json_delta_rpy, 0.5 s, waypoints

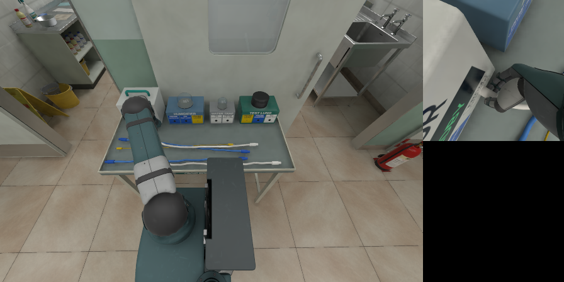R 359 -649 43, 70 -38 -60, -68 -9 -73, 15, tips 14 31 123, 25 63 125, 7 61 125. Base. Head -90 54. Camera -60 99 885, 0 -58 -81, -100 0 0

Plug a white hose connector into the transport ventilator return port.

{"arm": {"position": {"x": -0.1, "y": 2.0, "z": 0.7}, "rotation": {"roll": 0.1, "pitch": 0.2, "yaw": 0.4}, "grip": 0.19, "thumb": {"thumb_x": -0.4, "thumb_y": -2.4, "thumb_z": 0.2}, "index": {"index_x": -0.3, "index_y": 2.1, "index_z": 0.2}, "middle": {"middle_x": 0.1, "middle_y": 2.2, "middle_z": 0.2}}, "head": {"pan": 0.1, "tilt": 0.0}}
